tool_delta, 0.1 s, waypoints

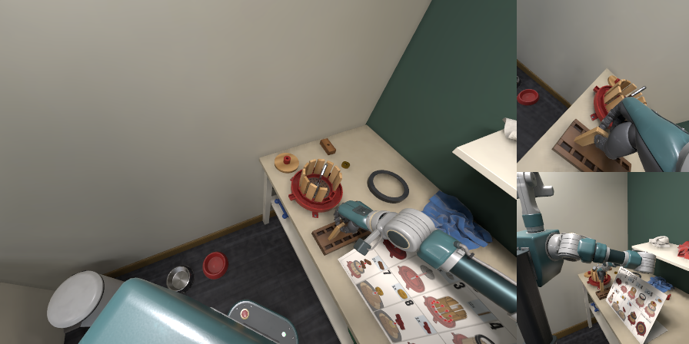R 262 615 248, 0 100 1, -46 0 89, 0, tips 15 36 124, 16 57 125, 6 44 72, -10 40 64, -21 39 58. Base. Camera 763, 0 80 60, 100 0 0

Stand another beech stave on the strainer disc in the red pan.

R434571484499501471500t501513496i502489496m500500497r500500496l501500497 B500500500
